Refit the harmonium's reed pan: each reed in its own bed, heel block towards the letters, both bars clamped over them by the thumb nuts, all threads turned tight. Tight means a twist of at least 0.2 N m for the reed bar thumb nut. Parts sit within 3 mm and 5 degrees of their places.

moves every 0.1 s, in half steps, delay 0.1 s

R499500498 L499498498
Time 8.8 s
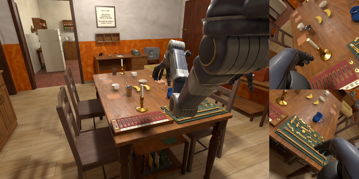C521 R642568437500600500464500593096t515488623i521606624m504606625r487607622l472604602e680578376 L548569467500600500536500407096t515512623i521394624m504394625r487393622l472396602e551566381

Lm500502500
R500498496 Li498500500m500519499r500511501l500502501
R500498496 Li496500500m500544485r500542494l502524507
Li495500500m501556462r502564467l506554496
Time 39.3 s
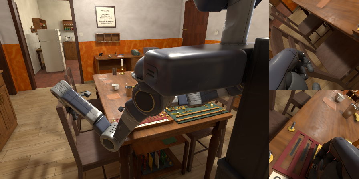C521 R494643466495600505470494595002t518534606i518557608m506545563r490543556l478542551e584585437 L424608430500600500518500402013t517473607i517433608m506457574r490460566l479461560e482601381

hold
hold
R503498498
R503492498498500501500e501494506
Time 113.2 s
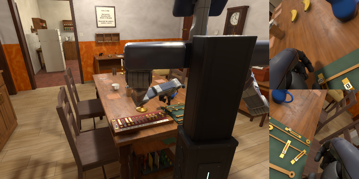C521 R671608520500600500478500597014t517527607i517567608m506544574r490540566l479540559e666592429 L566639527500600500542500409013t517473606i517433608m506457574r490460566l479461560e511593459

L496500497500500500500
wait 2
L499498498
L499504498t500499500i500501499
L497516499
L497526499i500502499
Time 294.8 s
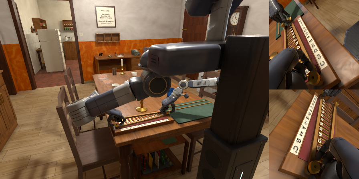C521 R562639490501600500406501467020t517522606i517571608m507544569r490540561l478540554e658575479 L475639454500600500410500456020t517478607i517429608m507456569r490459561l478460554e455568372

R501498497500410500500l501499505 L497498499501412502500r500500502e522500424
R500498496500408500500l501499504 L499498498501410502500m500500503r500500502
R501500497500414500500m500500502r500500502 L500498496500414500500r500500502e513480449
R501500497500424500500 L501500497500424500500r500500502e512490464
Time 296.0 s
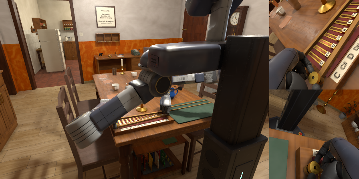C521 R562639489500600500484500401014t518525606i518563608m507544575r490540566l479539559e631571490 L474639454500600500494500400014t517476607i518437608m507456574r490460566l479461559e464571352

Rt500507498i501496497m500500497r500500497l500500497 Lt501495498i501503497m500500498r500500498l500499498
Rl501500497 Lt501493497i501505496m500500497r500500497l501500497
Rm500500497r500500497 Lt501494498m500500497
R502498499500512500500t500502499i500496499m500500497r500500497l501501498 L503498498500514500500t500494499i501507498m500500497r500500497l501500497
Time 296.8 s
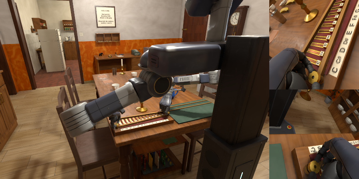C521 R562639490500600500446500416011t518528606i518564608m507544567r491540560l479540554e642573487 L474639454500600500455499411010t518472606i518436608m507456568r490460560l479461554e458564358

R503500501500588500500t500502499l500501499 L504500500500590500500m500500497r500499497l500499498
R503500501500590500500t500503499i501495498r499501499 L504500500500592500500
R504500500501588502500i501494498m500501498r499501498l500501499e563502465 L506500499502588499500m500500497
R503500498500586500500t500504498i501493497e551514460 L506500499500586500500m500499498r499499499l500499499
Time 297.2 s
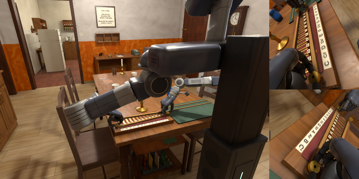C521 R562639490500600500405500469011t518528606i518564608m507544565r490541558l479541553e659574479 L474639454500600500409500459010t518472606i518436608m507456564r490459557l479460552e454567373

R503500498500582500500t500505498m500501498r500501498l500501498e535536453 L505500497500584500500
R503500498500580500500i502492497 L505500497500582500500
R503502498500582500500e506562444 L505500497500582500500r500499499l500499499e497484584
R503502498500586500500i501492497m500500499r500501499 L504500495498584501500
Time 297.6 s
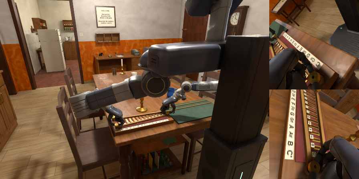C521 R563639490500600500405500531011t517528607i518564608m507545563r490542557l478542551e664585468 L475639454501600501402501522011t518472606i518436608m507455563r490458557l478459551e452565391

R503500498500586500500i500493497 L504500495499586503500t499496499i501507497
R502500499502560499500t500502499i500497499 L504500495501558502500t500498499i501503499e504486553
R502500499501520497500t500499500i501500500m500500501r500499500 L503500496500518500500t500501500i500499500r500501501l500501501
R500502500501472497500t500498500i501502500m500500501 L501500497498472501500t500502500i500498500
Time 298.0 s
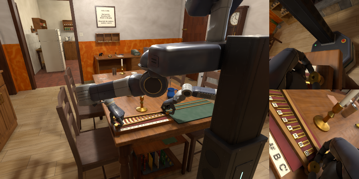C521 R563639490499600500426499567012t517528607i518564608m507545563r490543556l478542551e660598457 L475639454501600500419500559012t518472607i518436608m507455563r490458556l478458551e453562402

R499504498499432498500t500496501i500504500 L502500499499432503500t499504501i499496500
R501502497499416498500t499496500i499505499 L500502500501414502500t499504500i499496500e496516422
R502500499499416498500t499495501i499505500m500499504r500499502l500499503 L499500498500414500500t499504500i499495500m500501504r500500502l501501502
R501498502500420500500t500498499i499503500m500499507r500499506e487430562 L497500499500418500500t500502499m500502507l501501504
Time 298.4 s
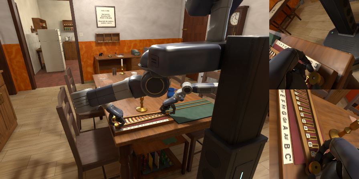C521 R562639490501600500401501516019t516523607i517569608m507545564r490541557l478542551e664579472 L475639454500600499400500506018t517477607i517431608m507455564r490459558l478459552e452565387

R499498503500420500500m500498508l501498506 L497498499501418502500t500500499m500502508r500501506l500501503e509512417
R499498498498416501500m499500506 L499498498501418502500m500500506r500501504l501502503
R498498497498414501500m499500504r500500502l500500503 L499500498503416501500m500499504l501502503e519506419
R500500496498410501500t500501500r500500502l500500502 L499500498502410499500r500500502
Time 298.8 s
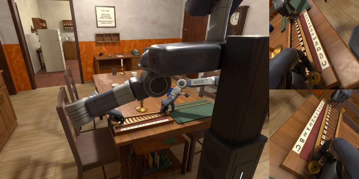C521 R562639490501600500411501455020t517522607i517570608m506544573r490541563l479540557e655574481 L474639454500600500416499445019t517477606i517429608m507457572r490460563l479462556e455567369

R501500497500406500500r500500502l500500502 L498498497500406500500m500500502r500500502e518488430
R500498496500414500500r500500502l500499502 L498498497500414500500r500500502l500499501
R501498497500426500500r500500502 L501498497501428502500r500500502
R502500499500434500500e435484523 L503498498501434502500l500499501e514502472
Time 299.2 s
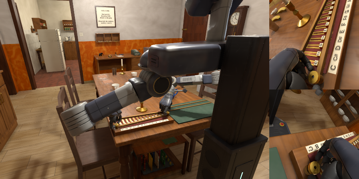C521 R562639489500600500457500410019t517523607i517570608m506544574r490541565l478539559e639572488 L474639453499600499466499406019t517477606i517429608m507457574r490460565l479461558e458564357

R502500499500446500500t501505500i501495500 L502496499502446499500t501495500i501505500l500499501
R503500498500472500500 L500496500502472499500l500500501
Ri501495500 L501498497500492500500i501505500
R502500499t500499500i500495500 L502500499t499502500i500505500
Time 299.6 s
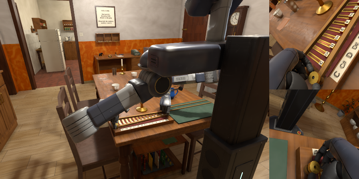C521 R562639489500600500481500402013t517527607i518566608m506544574r490541566l478539559e632570490 L474639453500600500491500400013t518473607i518434608m507457574r490460566l479461559e461567353

R502500499500500500500t499497500i500495500 Lt499503500i500505500
Rt500498499i500499499 Lt500502500i500501500
R502498499t500502499i500497498r500500499 Lt500497499i500502498m500500499r500500499l500500499
Rt501506498i501495497m501500497r500500497l501500497 Lt500494498i501504497m500500497r500500497l501500497
Rt500507498i501493497 Lt500493498i501506497
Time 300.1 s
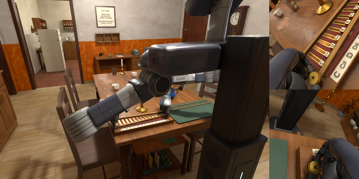C521 R562639489500600500481500402013t517526606i518564608m506544574r490541565l478539559e632570490 L474639454500600500491500400012t517474606i518436608m507457574r490460565l479461559e461568353

Ri501494497m500500497r500500497 Lm500500497r500500497l501499497
R502500499500510500500t500506498i501492497m500500497r500500497l501501498 L503498498500510500500t500494498i501508497m500500497r500500497l501499497
R502500499500536500500m500500497l501501498 L503498498500536500500m500500497
R502500499500558500500m500500497r500500497l501501498e556510485 L503500501500556500500m500500497r500500497l500500498
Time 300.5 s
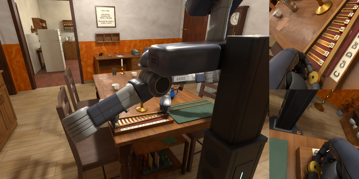C521 R562639489500600500478500403011t517528606i518564608m506544570r490541562l479539556e633571490 L474639453500600500488500401010t517472606i518436608m507456570r490460562l479460555e461566353

R503500501500566500500m500500497r500500497l500500498 L503500501501564502500m500500497r500500497l500500498
R503500501500576500500 L504500500501578502500
R503502501501588502500m500500497r500501497l500500498e578514463 L504500500500590500500m500500497r500499498l500499498
R503502501501592502500 L504500500500594500500
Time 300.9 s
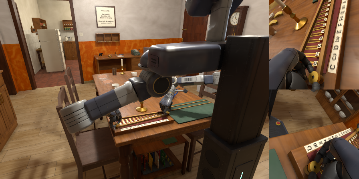C521 R562639490501600500427500432011t517528606i518564608m506544566r490540559l479540553e651574483 L474639454499600500435500424010t518472607i518436608m507456566r491460558l479460553e456565365

R503500501500590500500 L506500499500592500500
R504502500500588500500m500501498r499501499l500501499e548516459 L506500499500588500500m500499498r499499499l500499499e483494589
R504502500500584500500e535532455 L505500497500584500500
R503502498500580500500 L505500497500580500500
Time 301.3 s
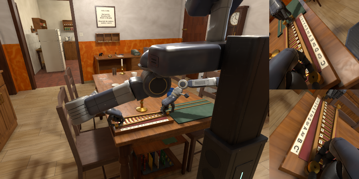C521 R562639490500600500400500494011t517528606i518564608m506544563r490542557l479541552e663578474 L474639454500600500401500484010t517472607i518436608m507456564r490459557l479459551e452565383

R503502498500580500500e503566443 L505500497498580501500m500499499r500499499e498486583
R503502498499586498500 L504500495499586503500
R502500499500586500500 L504500495501586502500e506482581
R502500499500558500500 L503500496500556500500
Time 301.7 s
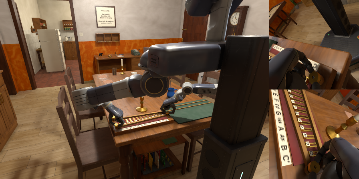C521 R563639490500600500416500555011t517528607i518564608m506545563r490542556l478541551e661595459 L475639454500600501411500546011t518472607i518436608m507455562r490458556l478459551e453562400

L503500496498520501500
R502500499501504497500
hold
hold
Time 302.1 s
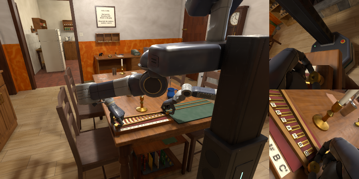C521 R563639490499600500427500569011t517528607i518564608m506545563r490542556l478541551e659598457 L475639454501600500420501560011t518472607i518436608m507455562r490458556l478459551e453561403

Rt501505498i501493497r500501499 Lt499496498i501507497r500499500
R502500499499492498500t500502499i500497499 L503500496501492502500t500498499i501503499
R500502500499460498500t500499500i500501500r500499500 L503500496501460502500t500501500i500499500r500501500
R499504498499426498500t500498500i500502500r500499500 L501500497500428500500t500502500i500498500r500501500e494516439
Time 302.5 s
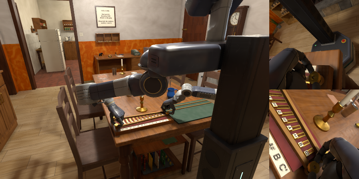C521 R563639490500600500419500559012t517528607i517564609m506545563r490542556l478541551e661594460 L475639454500600500413500550012t518472607i518436608m507455562r490457556l478459551e453562399

R501502497499414498500t499496501i499504500 L499500498500416500500t500504500i499496500
R502500499500418500500t499495501i500504499 L499500498501416502500t500504501i499495500e499514420
R501500502500422500500t499495500i499506499m500499505r500499504l500498502e485438554 L499500498501418502500t500505500i499495500m500501505r500501502l500502502
R500498500500420500500t500499499i500504500m500499506r500499503l500498505 L499500498500418500500t500502499m500501506r500501506l500502505
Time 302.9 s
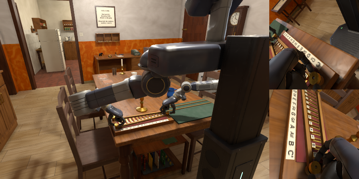C521 R562639490501600500400501500019t516522608i517569608m506544564r490541557l478541552e663576475 L475639454500600500401500489019t517477608i517431608m507455563r490459557l478459551e452565382

R499498498498416501500m500500507r500499507l500499504 L499500498500416500500t500500499m500500506l500501504e513510417
R499498498498414501500m500500506 L499498498501414502500m500500506l500500503
R499498498498410501500i500499499m500500505r500500504l501500502 L496498497501412502500m500501505r500500502l500500502e518494421
R500498496501406502500r500500502 L498498497500408500500m499501505r500500502
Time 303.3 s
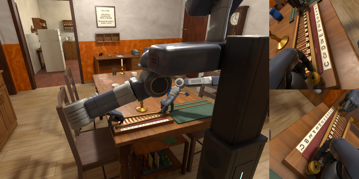C521 R562639490501600500421500438020t517523607i517571608m506544572r490540563l478539556e651574483 L474639454500600499429499430020t517478607i517429608m507456572r490459562l478460556e456566364

R500498496501416502500m500500502r500500502 L499498498500416500500r500500502l500500502
R501500497500430500500r500500502l500500502e430480530 L501498497503430501500r500500502
R502500499500438500500 L503498496502438499500r500500502l501500502e510496476
R502500499500442500500t500503500i500497501l500500502 L502498499500442500500t500496500i501504500l501501502
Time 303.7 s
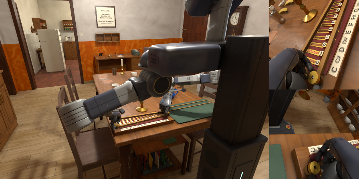C521 R562639489500600500468500405019t517523607i517570607m506544574r490540566l479539558e636571490 L474639453500600500478500402019t517477607i517429608m506456574r490459565l478460558e458562356

R502498499500464500500t501505500i501495501 L502498499500462500500t500495500i501506500
R502498499502488499500 Ll500500501
Ri501495500 L500498500501498502500t500497500i500506500
Rt499501500i500494500 Lt499503500i500506500
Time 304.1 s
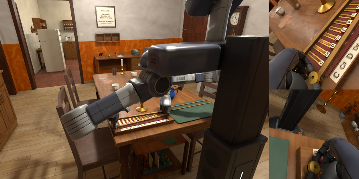C521 R562639489500600500484500401013t518527607i518565608m506544574r490540566l479539559e631570491 L474639453500600500495500400012t517473607i518435608m506456574r490459566l479461560e460566353

Rt499497499i500497499 Lt499502499i500501499
Rt499500498i500498498 Lt500498498i501503498m500500499r500500499l500500499
R502500499500500500500t500504498i501496497m500500497r500500497l500500498 Lt500494498i501505497m501500497r500500497l501500497
R502500499500502500500t500507498i501494497l501500497 L501500497500502500500t501493498i501507497
R502500499500522500500m500500497r500500497 L503500498500524500500m500500497r500500497
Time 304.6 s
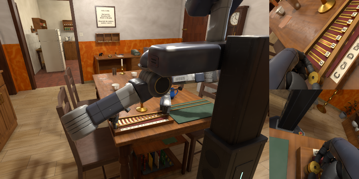C521 R562639489500600500484500401012t518527606i518564607m506544572r490540565l478539558e631570491 L474639454500600500494500400011t517473606i518437608m506457572r490459564l479461558e460566354

R502500499500546500500t500504499i501495499m500500497r500500497l501501497 L503500498500546500500t500494498i501508497m500500497r500500497l501500498e470450533
R503500501500558500500t500503499m500500497r500500497 L502498499498556501500m500500497l501500498
R503500501500562500500t500504498m500500497l500500498e557512480 L503500501500562500500m500500497r500500497l500500498e497522523
R503500501500576500500i501493497m500500497r500500497l500500498 L503500501502578499500m500500497r500500497l500500498e507558528
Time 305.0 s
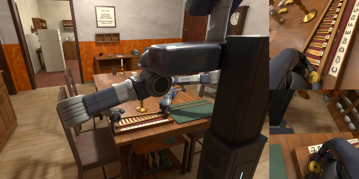C521 R562639489500600500445500416011t517528606i518564608m507544568r490540561l479540555e643573487 L474639454499600499455499411010t518472606i518436608m506456568r491460560l479461555e456561359

R503500501500590500500t501505498i501492497m500500497l500500498 L504500500502592499500
R503500501501592502500m500500497r500501497l500501498e574510461 L506500499500594500500m500500497r500499497l500499498
R503500501501588502500m500500497l500501498 L506500499500590500500
R504502500500586500500i501492496m500501498e549516461 L506500499500586500500e482496588
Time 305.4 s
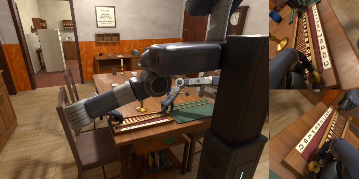C521 R562639490500600500407500463011t518528606i518564608m507544565r490540558l479540553e656574481 L474639454500600500412500453010t517472607i518436608m506456565r491459558l479460553e455567369

R503502498500584500500m500501498r500501499l500501499e535534455 L506500499500584500500m500499498r499499499l500499499
R503502498500580500500 L505500497498582501500
R503502498500580500500e503566443 L505500497498582501500
R503502496500586500500r499501499 L505500497498586501500i502509496r500498499l500499499e503482583
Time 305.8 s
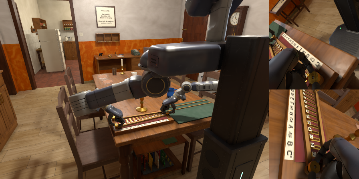C521 R563639490500600500405500532011t518528607i518564608m507545563r490541557l478541551e664585468 L475639454500600500403500523011t518472607i518436608m506455563r490458556l478459552e452564392

R503500498500586500500t500504498i501493497 L504500495500584500500t499496498i501507497r500499499e505472582
R502500499500556500500t500502499i500497499r500501500 L504500495498554501500t499498499i500503499
R502500499501516497500t500499500i500501500r501499500 L503500496498514501500t500501500i500499500r500501501l500501501
R499502498501466497500t500498500i500502500 L503500498500468500500t500502500i500498500r500501501
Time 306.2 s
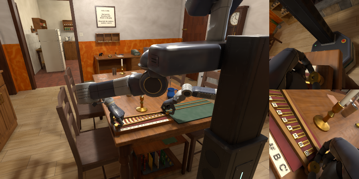C521 R563639490499600500426500567012t517528607i517564608m507545563r490542556l478542551e660597457 L475639454501600500419501559012t518472607i517436609m506455563r490457556l478458551e453561402

R499504498499428498500t500496501i500504500 L502500499501430502500t499503500i499497500e493514442
R502502499499416498500t500496500i500504500 L499502498499414503500t499504501i499495500
R503500501499416498500t499495501i499505500m500499505r499500503l500500502e502410574 L499500498498416501500t499505499i499494499m500501505r500500503l501501502e497512421
R501498502500420500500t499498499m500498507r499499503l500499503 L499498498500420500500i500496499m500500506r500501503l501502503
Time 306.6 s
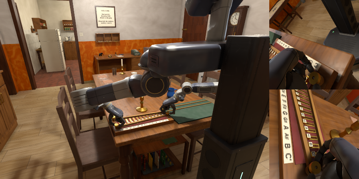C521 R563639490501600500401501515019t517523607i517569608m507544564r491541557l478542552e664578473 L475639454500600500400500505019t517477608i517431608m506456564r490458557l478459552e452563387

R498498501501420502500t500500499m500499509r499499507l501497504 L498498497500418500500t500500499m500500506r500501503l501501505e507508418
R499498498500416500500t500501499l501498505 L499500498501416502500m500500506r500501506
R499498498498414501500m500501504r500500504l500500503 L499500498501414502500m500501505l500500503e514498422
R501498497498410501500m500500502r500500502l500500503 L499498498502410499500
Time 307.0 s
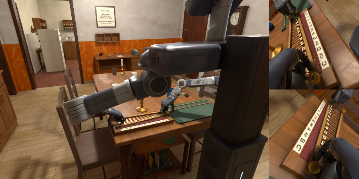C521 R562639490501600501408501461019t517523607i517571608m507543572r490540563l479539557e658574480 L475639454499600499413499451020t517478607i517429608m506456571r490460562l479461557e453565374

R501498497500406500500m500500502r500500502 L498498497502408499500m500500502r500500502l500500502e514480435
R500498496500418500500r500500502 L499498498501420502500e498450464
R501500497500436500500l501500501 L499498498501436502500r500500501
R502500499500444500500i500500499 L503498496502444499500e504486486
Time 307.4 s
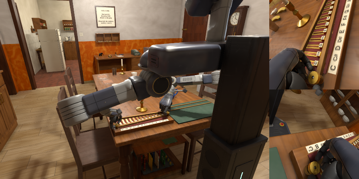C521 R562639489500600500455500411019t517523607i517571608m507543574r490540566l479539559e640572488 L474639454499600499465499406019t517477607i517429608m506456574r490460565l478461559e455556360

R502500499500448500500t500502500i500498500 L503498498502448499500t500499500i500502500e517526472
R501498497500464500500t501505500i501495500 L502498499500464500500t500495500i500505500
L500498500500484500500
R502500499500498500500i501495500 Li500505500
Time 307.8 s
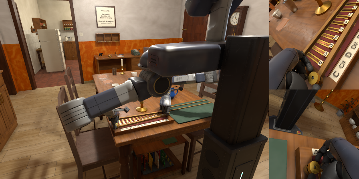C521 R562639489500600500480500402014t517526607i517567608m507543574r490540566l479539559e632570490 L474639453500600500491500400014t517474607i517433608m506456574r490460566l478461559e458560356

Rt499498500i500495500 Lt500502500i501505500
R503500498i500495500 L502498499i501505500
Rt500499499i500499499 Li500501500
Rt500503499i501497498m500500499r500500499l500500499 Lt500497499i500502498m500500499
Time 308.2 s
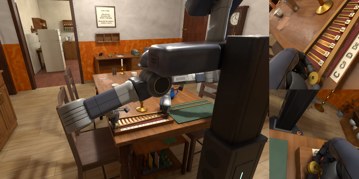C521 R562639489500600500480500402014t517525606i518564608m507543574r490540566l479539559e632570490 L474639454500600500491500400014t517476607i518436608m506456574r490460566l478461559e458561356

Rt500506498i501496497m500500497r500500497l500500497 Lt501494498i501504497m500500497r500500497l501500498
Lt500493498i501506497
Rt500503499m500500497r500500497 Lm500500497r500500497l501499497
R502498499500514500500t500502500i500496499m500500497r500500497l501501498 L503498498500516500500i501506498m500500497r500500497
R502500499500536500500m500500497l501501498e535504492 L503500498500538500500t500498499i501504499m500500497r500500497l500500498
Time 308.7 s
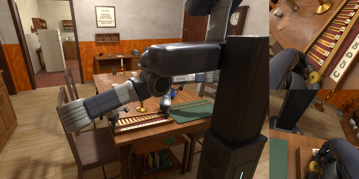C521 R562639489500600500479500402011t517528606i518564608m507544571r490540563l479539556e633571490 L474639453500600500490500401011t517472606i518436607m506456570r490460563l479460557e457558357

R502500499500548500500m500500497r500501497l500501498 L503500501501548502500m500500497r500500497l500500498e485480527
R502500499500552500500m500500497 L503498501501550502500i501505498m500500497l500500498e506536506
R502500499501562502500t501502498i501494498m500500497r500501498l500501498 L503498501500562500500t500497499i501506498m500500497r500499498l500499498e516572507
R503500501503580501500t501503498m500500497r500501498 L504500500500582500500t500496498m500500497r500499498l500499498
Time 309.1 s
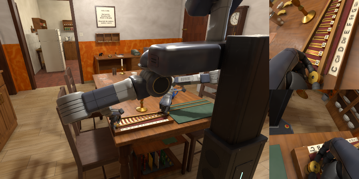C521 R562639489500600500444500417011t517528607i518564608m507544567r490541560l479540554e645572486 L474639454499600500454500411011t518472606i518436608m506456567r490460560l479460554e456563360

R503500501500592500500t500504498i501493497r500501498l500501498 L506500499500594500500t500497499m500499498l500499498
R504500500500590500500t500505498i501492497m500501498r500501498e567506465 L506500499500592500500t500496498i501507497m500499498r499499498l500499498
R504500500500586500500 L506500499500588500500i501508497
R504502500500584500500m500501498r500501498l500500499e541524459 L505500497500584500500t500494497e485490588
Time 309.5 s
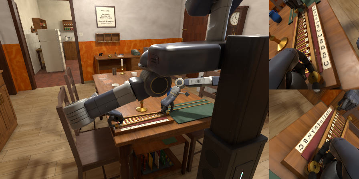C521 R562639490501600500405501470011t517528607i518564608m507544564r490542557l478542552e660574479 L474639454500600500408500460011t518472607i518436608m506455564r490459557l478458552e453567376

R503502498500580500500 L505500497500580500500r500499499
R503502498500578500500e515556448 L505500497498580501500
R503502496500582500500 L505500497499582503500r500499499
R503502498500588500500 L504500495499586503500e503476583
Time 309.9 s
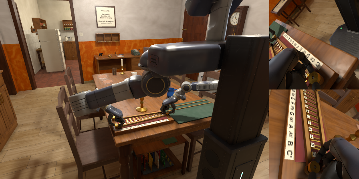C521 R562639490500600500405500531011t517528607i518564608m507545563r490543556l478542551e664587466 L475639454501600500402501522011t518472607i518436608m506455563r490458556l478458551e452564394

R503500498500576500500 L504500495498574501500e504470573
R502500499502540499500 L503500496498540501500
hold
L503500496501502502500
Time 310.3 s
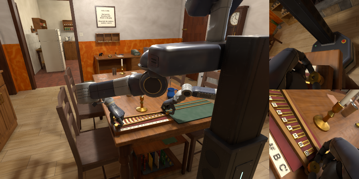C521 R563639490499600500427499568011t517528607i518563608m507545563r490543556l478542551e660597457 L475639454501600500420501560011t518472607i518437608m506455563r490457556l478458551e453560403

R502500499499500498500
hold
L502498499500500500500
hold
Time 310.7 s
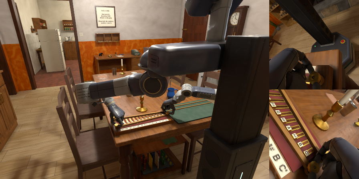C521 R563639490499600500427499569011t517528607i518563608m507545563r490543556l478542551e660597457 L475639454502600500421501561011t518472607i518437608m506455563r490457556l478458551e453560403

hold
hold
L502498499500500500500
hold
hold
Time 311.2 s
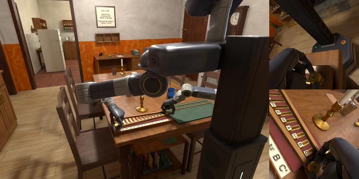C521 R563639490499600500427500569011t517528607i518563608m507545563r490543556l478542551e660597457 L475639454503600500421502561011t519472607i518437608m506455563r490457556l478458551e453561404

hold
Ri501494497 L501500497500498504500t498495498i501506497
R502502499499492498500t500502499i500498499 L501500497501490506500t499498499i500503499
R499502498499460498500t500499500i500501500 L501500497500458504500t500501500i500499500
R499502498501426497500t500498500i500502500 L501502497499426503500t501502500i500498500e493512438
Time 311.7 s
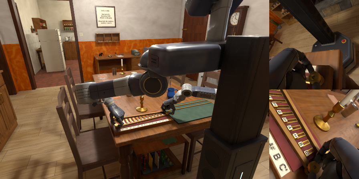C521 R563639490500600500419500558012t517528607i517564609m507545563r490543556l478542551e662593461 L475639454501600500413501549012t518473607i518436608m506455563r490457556l478458551e452562400

R501502497501416497500t499496501i499503500 L499502498499416503500t501504501i500496500
R502502499499418498500t499495501i500504499 L498500497501418502500t500504500i499495500e497514421
R501500502498422501500t499495500i499506499m500499505r500498503l500499501e485436556 L498500497501420502500t499505500i499494499m500501504r500502503l500500502
R499498503498420501500t500499499m500498507r500498506l501498505 L496500497501418502500t499503499m500501507r500502506l501502505
